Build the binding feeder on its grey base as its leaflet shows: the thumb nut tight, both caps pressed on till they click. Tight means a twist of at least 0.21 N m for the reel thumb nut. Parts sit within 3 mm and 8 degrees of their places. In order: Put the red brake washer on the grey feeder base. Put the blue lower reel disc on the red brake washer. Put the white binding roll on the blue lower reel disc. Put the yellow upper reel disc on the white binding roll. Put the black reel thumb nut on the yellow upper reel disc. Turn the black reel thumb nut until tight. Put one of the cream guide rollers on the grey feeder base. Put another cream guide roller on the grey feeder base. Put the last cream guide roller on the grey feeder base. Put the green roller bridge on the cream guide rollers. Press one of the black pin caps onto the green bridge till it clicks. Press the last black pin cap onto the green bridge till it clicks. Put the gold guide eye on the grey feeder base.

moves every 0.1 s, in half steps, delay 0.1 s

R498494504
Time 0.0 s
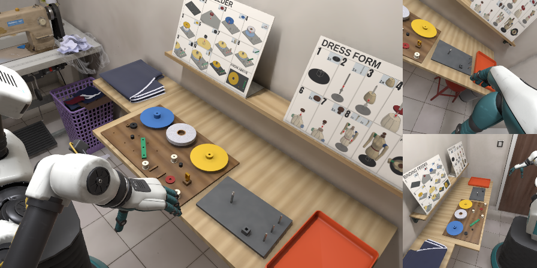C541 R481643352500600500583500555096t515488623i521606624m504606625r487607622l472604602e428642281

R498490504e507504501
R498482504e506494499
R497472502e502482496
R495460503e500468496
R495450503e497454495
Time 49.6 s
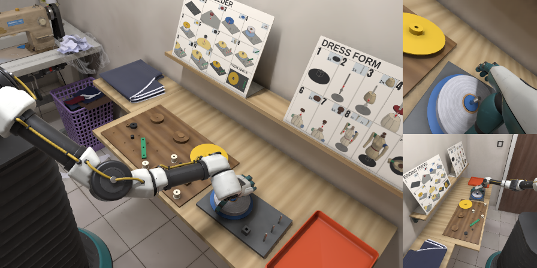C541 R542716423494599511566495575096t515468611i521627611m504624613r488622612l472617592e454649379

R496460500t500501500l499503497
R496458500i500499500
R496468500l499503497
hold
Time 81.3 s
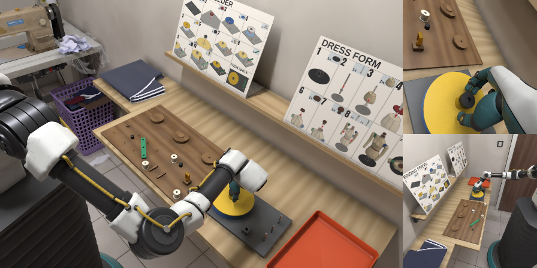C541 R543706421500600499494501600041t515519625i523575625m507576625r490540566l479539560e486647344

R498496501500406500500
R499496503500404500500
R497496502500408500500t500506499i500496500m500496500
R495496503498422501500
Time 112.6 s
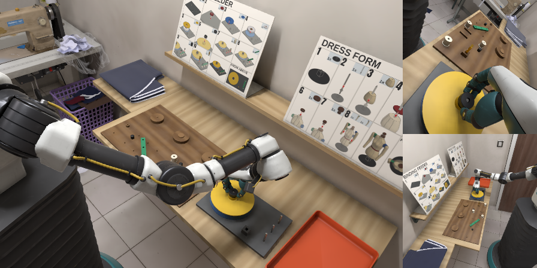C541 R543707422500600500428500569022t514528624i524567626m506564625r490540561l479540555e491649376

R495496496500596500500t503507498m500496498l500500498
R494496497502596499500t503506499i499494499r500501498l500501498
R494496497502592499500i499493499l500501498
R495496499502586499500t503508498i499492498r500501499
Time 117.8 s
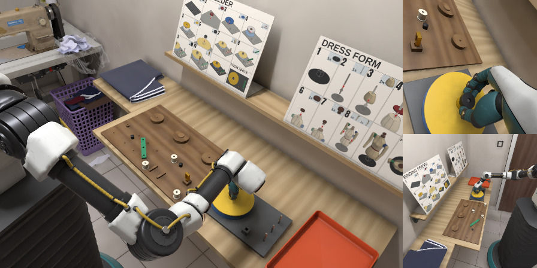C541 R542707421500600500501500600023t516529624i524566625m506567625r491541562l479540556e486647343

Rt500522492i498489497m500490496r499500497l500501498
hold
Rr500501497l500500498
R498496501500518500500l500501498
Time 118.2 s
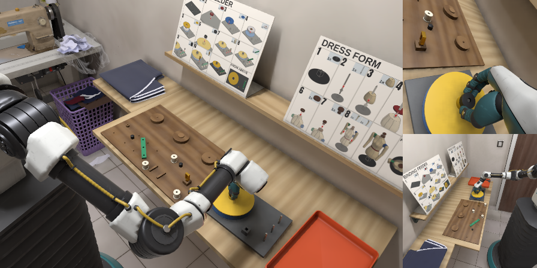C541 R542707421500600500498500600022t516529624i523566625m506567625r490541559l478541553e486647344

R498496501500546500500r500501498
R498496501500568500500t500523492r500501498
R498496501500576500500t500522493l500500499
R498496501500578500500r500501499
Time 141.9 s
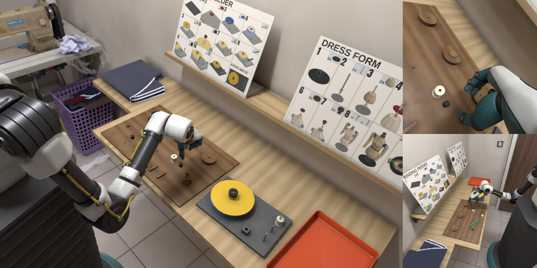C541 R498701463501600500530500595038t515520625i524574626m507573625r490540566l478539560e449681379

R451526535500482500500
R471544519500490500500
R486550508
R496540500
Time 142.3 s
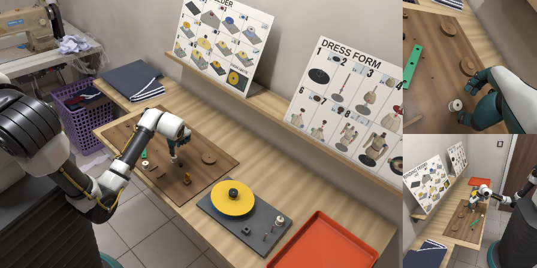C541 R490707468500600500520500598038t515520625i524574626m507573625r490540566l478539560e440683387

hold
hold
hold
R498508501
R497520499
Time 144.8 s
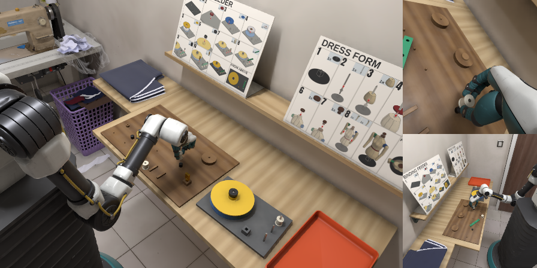C541 R496708463500600500530500595015t515531624i524561626m506562625r490541560l478540554e443683380

R573480431500542500500
R573480431499542498500
R575480430497542499500
R572478432499542498500
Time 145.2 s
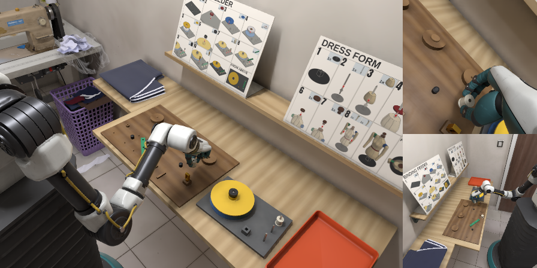C541 R510705451500600500555500584015t515531624i524561626m506562626r490541560l478540554e454680368

R572480432500542500500
R572478432500542500500
R575480430499542498500i499495498m500497498r500501499
R574478432499542498500
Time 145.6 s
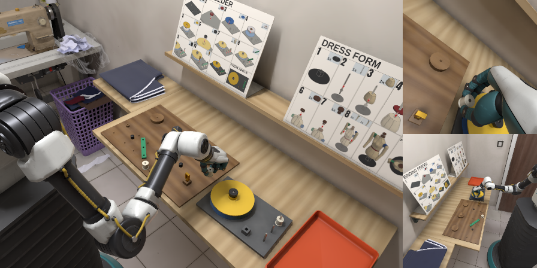C541 R524701438499600500575501566015t515531624i524561626m506562626r490541560l478540554e465672355

R574480432499540498500
R574478432500540500500
R573480431500542500500
R572480432499542498500
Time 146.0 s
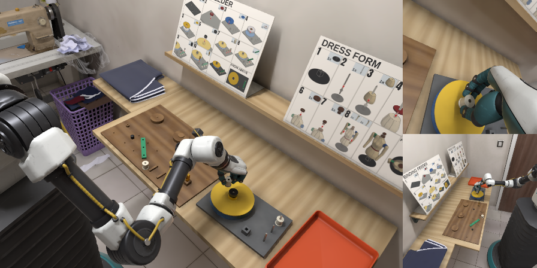C541 R539698425500600500590500543015t515531624i524561625m506561625r490542559l478540554e475662346

R573480431499542498500
R573480431499542498500
R574478432500542500500
R573478433500542500500
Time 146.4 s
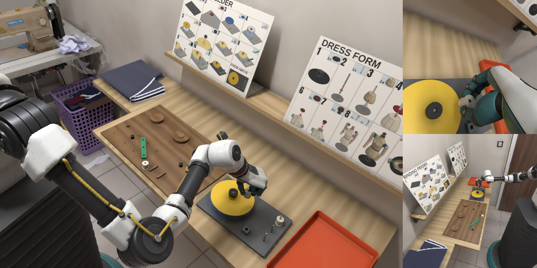C541 R552695413500600500598500520015t515531624i524561625m506561625r490542559l478540554e482652341

R571478434499540498500
R561484442499536498500
R548494452497532499500
R534518467498524501500
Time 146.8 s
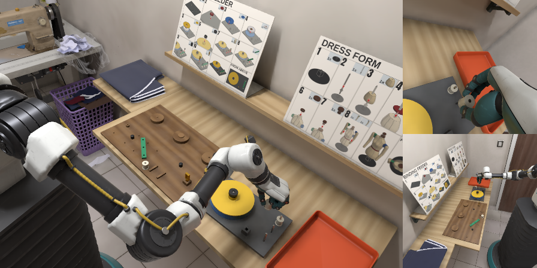C541 R568692400500600500600500490015t515531624i524561625m506561625r490542559l478540554e486647343

R519552480
R508568491
R502564496
R500540500
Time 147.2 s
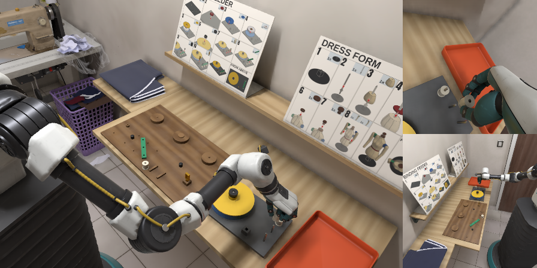C541 R573700395499600500598501480015t515531624i524561625m506561625r490542559l478540554e484653349

hold
R496502500
hold
hold
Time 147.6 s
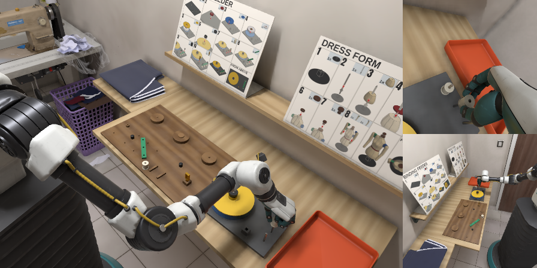C541 R574705395499600500598501480015t515531624i524561625m506561625r490542559l478540554e483656352

R500496500503500498500
R500498500505500497500m501499500
R500502500505500497500
R498504501
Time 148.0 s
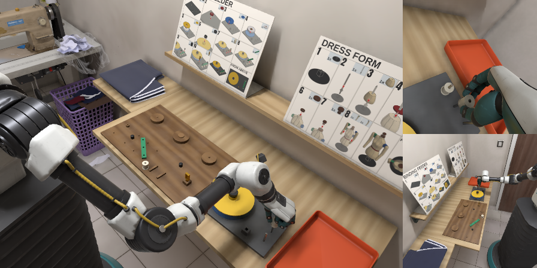C541 R574706394500600501598500480015t515531624i524561625m506562625r490542559l478540554e483656351

R496506500
R496504500
R497504499
R498504501
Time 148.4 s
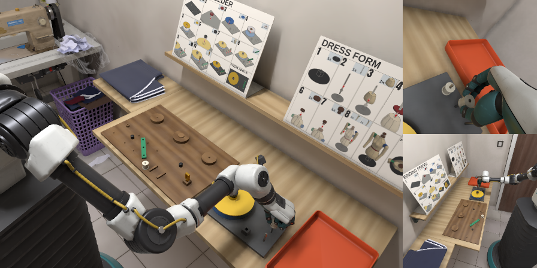C541 R574707395501600503598500480015t515531624i524561625m507562625r490542559l478540554e482656350

R498502501
hold
hold
hold
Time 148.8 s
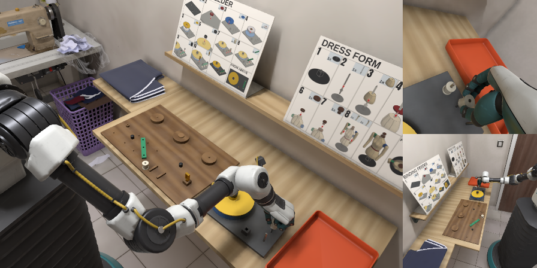C541 R574708395501600503598500480015t515531624i524561625m507562625r490542559l478540554e482657351

R497508499
R498522501
R498532501
R498532501
R498524501
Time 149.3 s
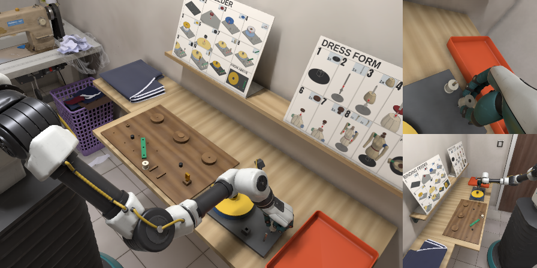C541 R574711395501600503598500480015t515531624i524561625m507562625r490542559l478540554e481658353

R497518502500500500500t500505499i500497499
Rt500502500i500499500m500499500
R497498499t500499500i500501500m500501500
R497494499t500497500i500503500m500504500
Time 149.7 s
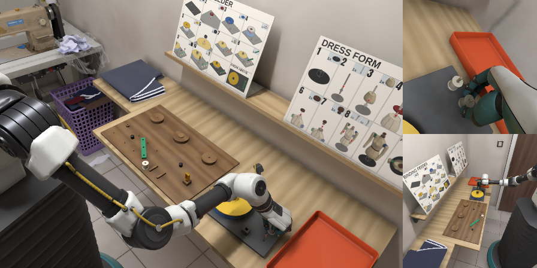C541 R574716395500600503598500480016t515530625i524561625m507562625r490542559l478540554e480660355

Rt500495500i500505500m500506500
Rt500492500i500510500m500509500r500500502l500500502
Rt500495500i500508500m500506500r500500503l500500503
Ri500504500r499500503
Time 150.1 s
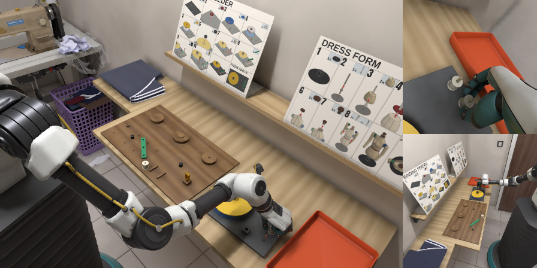C541 R574716394501600503598500480028t514525625i524567626m507568625r490542560l478540554e480660355

Rr500500502
R498482501t501500500r500500502l500500502
R498458501r500500502
R493426504
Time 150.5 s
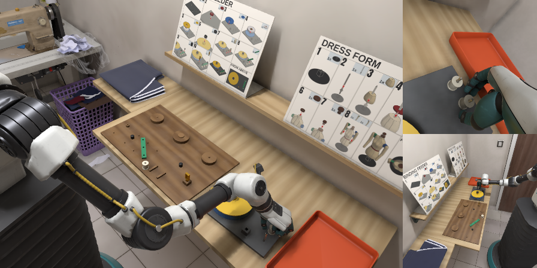C541 R574716395500600503598500480034t515522625i524571626m507572625r490542563l478540557e480660355

R485400506r500499501l500499501
R467404519500488500500t500498500i500502500m499502500r500499501
R443436533500468500500l501499501
R418474549498450501500m500501500r500499501
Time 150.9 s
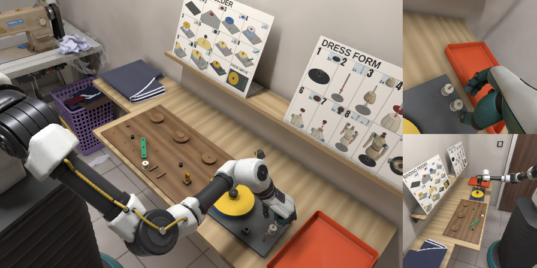C541 R572700396501600503598499482034t515522625i524571626m507572625r490541565l478540559e484652346

R398494560498440501500
R391504567501438502500
R387508569501438502500
R389508568501440502500
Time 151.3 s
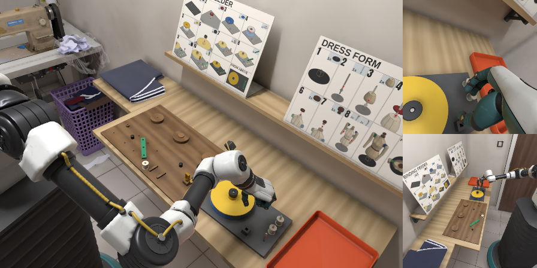C541 R554697406501600502599499517037t515521625i524573626m507573625r490540566l479539560e484642333

R389508568500440500500
R391508567500440500500
R389510568500438500500
R390508570500440500500
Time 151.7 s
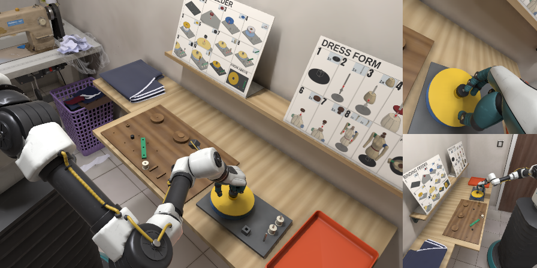C541 R533699418500600502584499554037t515521625i524573626m507573625r490540566l479539560e480644329

R390508570500440500500
R390506570500440500500
R391508567498438501500
R391508567498438501500
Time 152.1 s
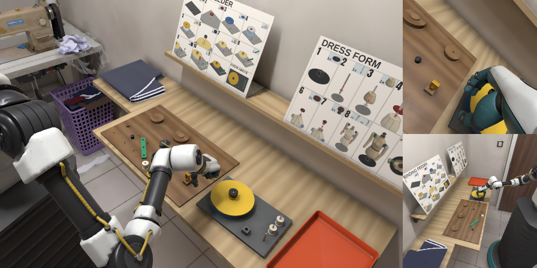C541 R512701430500600501557499582037t515521625i524573626m507573625r490540566l479539560e469661334

R392508569500440500500
R392506569500440500500
R389506568500440500500
R391506567498440501500
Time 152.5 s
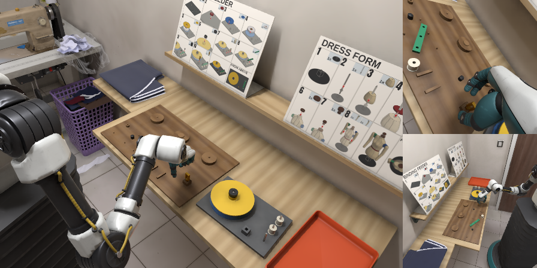C541 R491703442500600501521499598037t515521625i524573626m507573625r490540566l479539560e453677350

R391508567498440501500
R399508562500444500500
R419510551500454500500
R444520534500468500500
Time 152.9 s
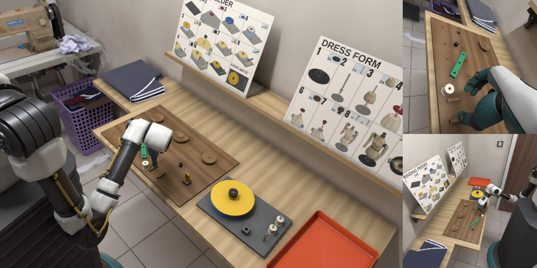C541 R471705454500600500482500598037t515521625i524573626m507573625r490540566l479539560e434685372

R472536516
R490536503
R499522498500500500500
hold
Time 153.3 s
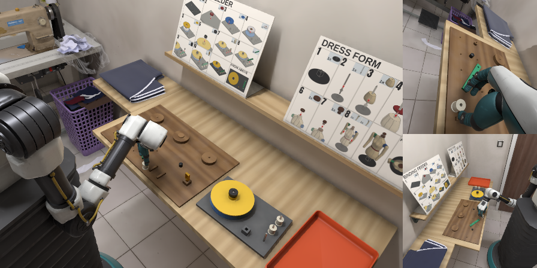C541 R463711458500600500468500595037t515521625i524573626m507573625r490540566l479539560e427686378

hold
hold
hold
R498498501
hold
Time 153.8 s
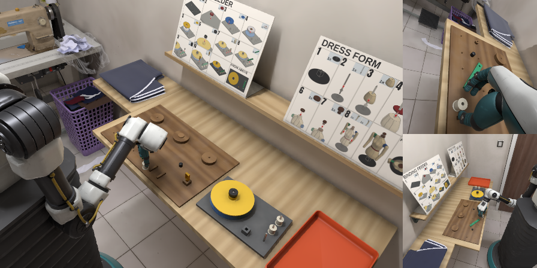C541 R463711458500600500468499595037t515521625i524573626m507573625r490540566l479539560e426686378

R501500502
hold
R498498501
hold
hold
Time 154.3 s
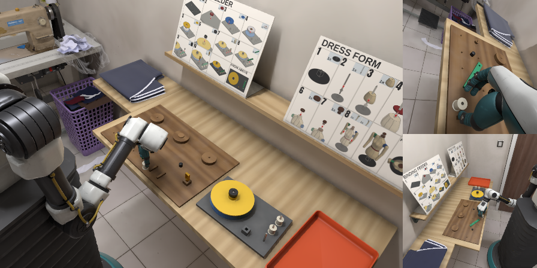C541 R464712458500600500468500595037t515521625i524573626m507573625r490540566l479539560e427686378

R497508499499500498500
R496518498
R496526498
R497524499t500506500i500494500m500495500
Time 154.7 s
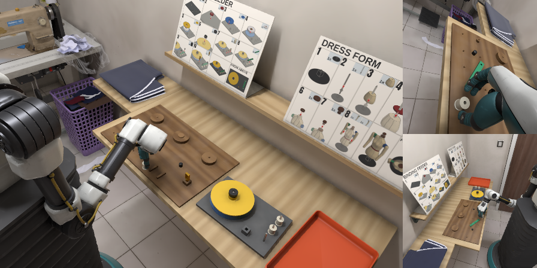C541 R463714458500600500468500595037t515521625i524573626m507573625r490540566l479539560e426686377

R498516501
R498508501t500506500i500494500m500495500
Rt500505500i500494500m500495500
Rt500505500i500494500m500495500
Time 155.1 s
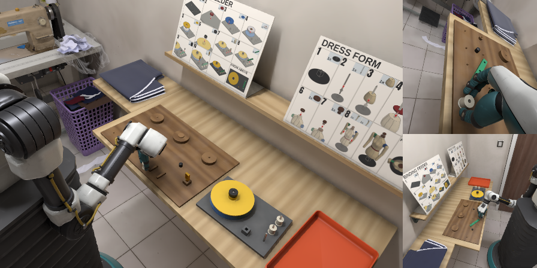C541 R463717458500600500468500595025t515527625i524567626m507568625r490540566l479539560e425686376

Rt500505500i500494500m500495500
Rt500505500i500494500m500495500
Rt500500499i499499500m500495500
Rt500504499i499497499m500498499
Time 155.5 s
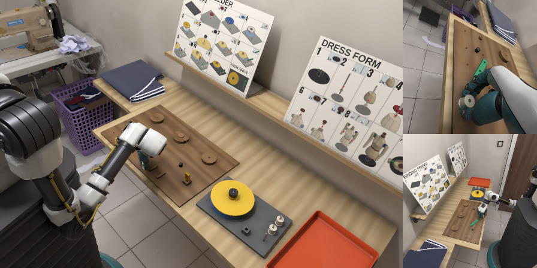C541 R463717458500600500468500595016t515530625i525561626m507562626r490540566l479539560e425686376

Rt501510497i499496498m500498498r500500498l500500498
R500488500r500500497
R500470500t500508498r500500497l501500497
R507456496t500506499r500500497
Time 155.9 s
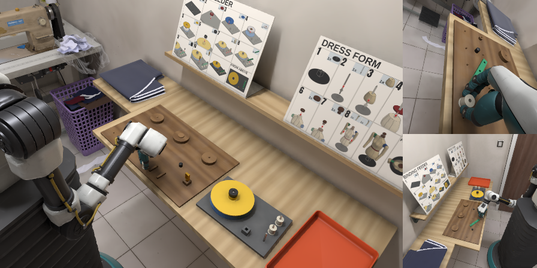C541 R463716457500600500468500595015t515531624i524561626m507563625r490540564l479539558e425686376

R515456489500504500500r500500497l501500498
R529464479500518500500r500501498l500501498
R542476469498540501500r500501498
R555484459498556501500l500501499
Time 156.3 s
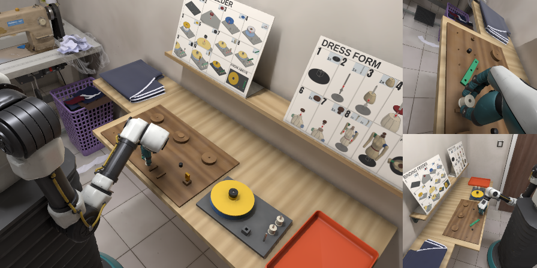C541 R467709455500600500475500597015t515531625i524561625m507562625r490540561l479540555e430686374

R566486451500564500500
R574488444501566497500
R577490442501568497500
R578488444499566498500
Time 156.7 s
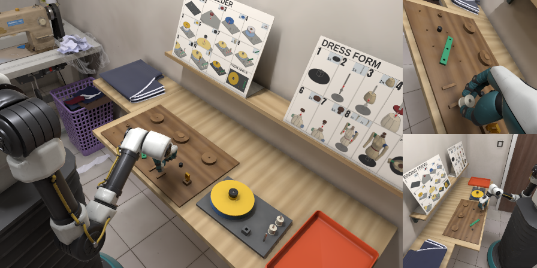C541 R481707445500600500517500599015t515531625i524561625m507562625r490541560l479540554e437684361

R577488445500566500500t501507498r500501499l500500499
R577488445500566500500
R577490445499566498500
R577488445499566498500
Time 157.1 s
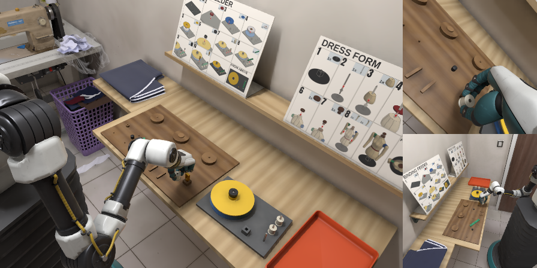C541 R496705435500600500557500582015t515531624i524561625m507562625r490541559l479540554e446679348

R577490445499566498500
R580488443499566498500
R582488442499562498500
R589486438499556498500
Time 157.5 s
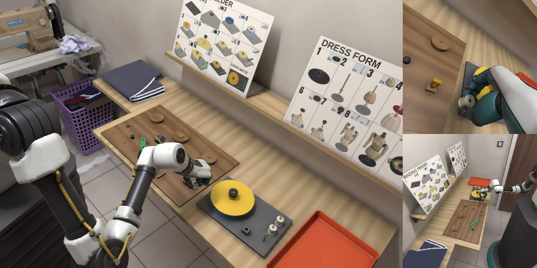C541 R510704425500600500583500555015t515531624i524561625m507562625r490542559l479540553e456672341

R595486432500550500500
R599486427500546500500
R599484427500544500500
R601484426499546498500
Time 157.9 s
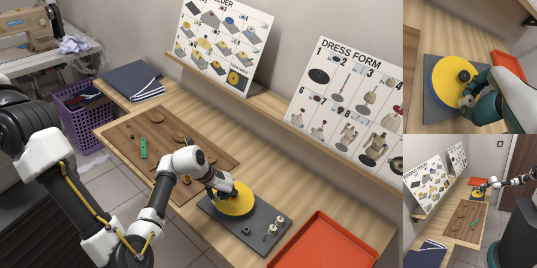C541 R530702411500600500598500520015t515531624i524561625m507562625r490542559l479540553e471657332

R602482428499546498500
R600484429499544498500
R602484428500544500500
R597488431500542500500
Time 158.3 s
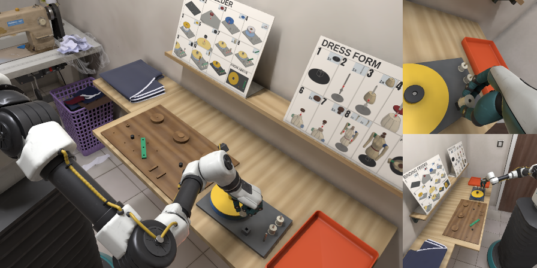C541 R550699397500600500600500491015t515531624i524561625m507562625r490542559l479540553e483640330

R586494437499538498500
R561510454499528498500
R528528477497516499500
R504532495
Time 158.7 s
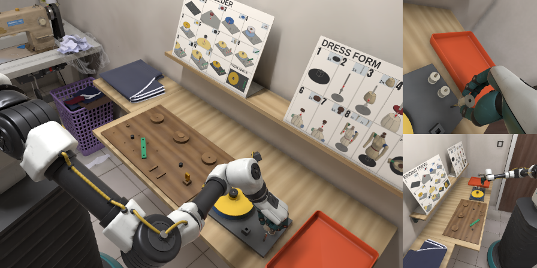C541 R566700387500600500595500468015t515531624i524561625m507562625r490542559l479540553e485643335

R495522503
hold
hold
hold
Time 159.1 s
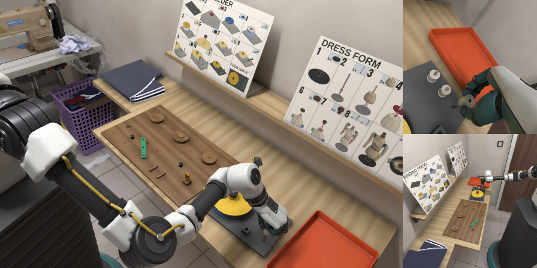C541 R566704386500600499595500467015t515531624i524561625m507562625r490542559l479540553e483649339

R497498499502500499500
R497500499503500501500
R497502499503500501500
R497506499
R496506500
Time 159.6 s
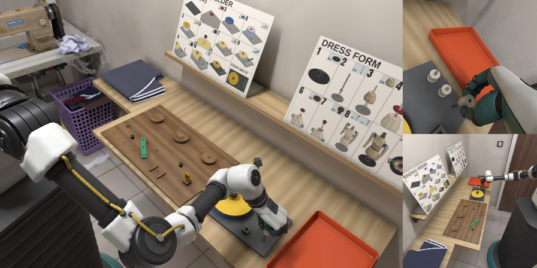C541 R566704386500600500595501468015t515531624i524561625m507562625r490542559l479540553e483649338

R497506502
R498504501
R498506501
hold
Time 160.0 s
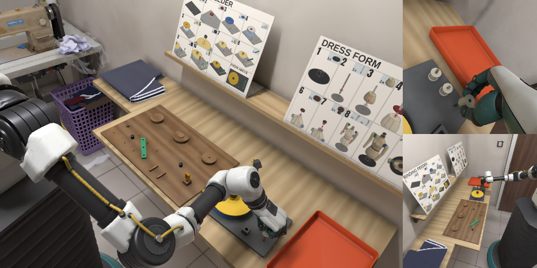C541 R566706386500600501595501467015t515531624i524561625m507562625r490542559l479540553e482650339

hold
hold
R498510501
R498524501
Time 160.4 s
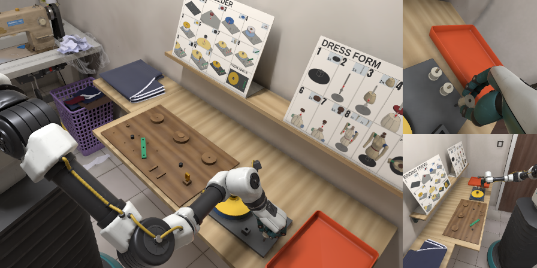C541 R566707386500600501595501467015t515531624i524561625m507562625r490542559l479540553e482651339

R498536501
R498538501
R498532501
R497522502t500505499i499497500
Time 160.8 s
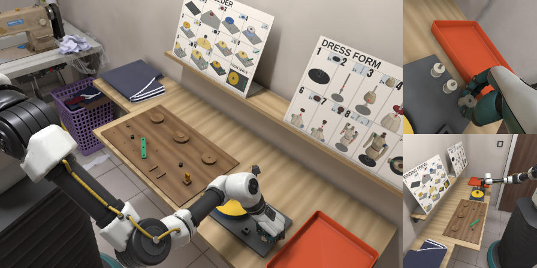C541 R566713386499600501595501467015t515531624i524561625m507562625r490542559l479540553e479656343

Rt500502500i500499500m500499500
R498498501t500499500i500501500m500501500
Rt500497500i500503500m500503500
Rt500495500i500505500m500505500
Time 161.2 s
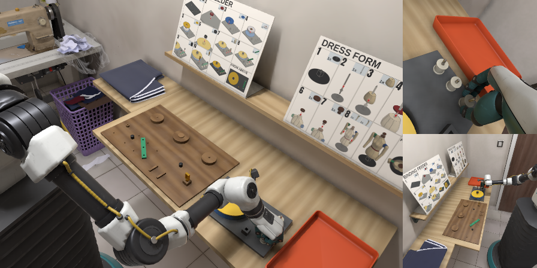C541 R566716386500600501595501467017t515530625i524562626m507563625r490542559l479540553e478658344

Rt500491500i500510500m500509500r500500502l500499502
Rt500494500i500508500m500506500r500500503l500499504
Rr500500504
Ri499501500l500500504
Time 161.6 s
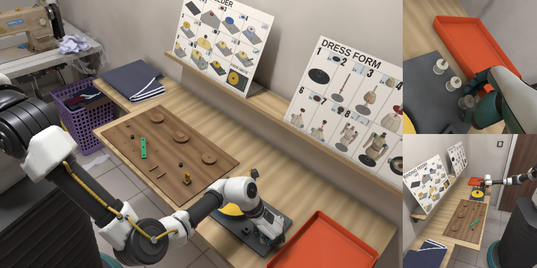C541 R566716386500600501595501467033t515523625i524571626m507571625r490541561l478540555e478658344

R498486501r500500502l500500502
R498468501i500499499r499500502
R498444501l501500501
R497426499r500499501
